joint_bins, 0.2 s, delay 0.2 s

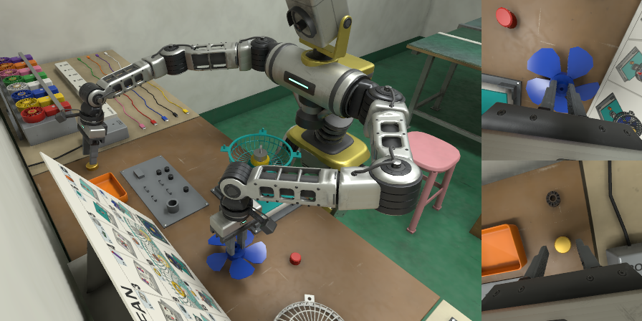R joints 83 43 -91 51 -93 66 8, 624 -393 48, 29 0 -96, 1 -100 0, 54. L joints 92 41 -101 96 -89 80 -35, 468 186 63, 0 0 -100, 100 1 0, 21. Torso joints 342. Base. Camera 780 585 718, -49 -61 -62, -79 61 2

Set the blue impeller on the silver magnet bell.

128 128 128 128 128 128 128 124 148 126 136 132 146 146 134 0 127 128 128 128
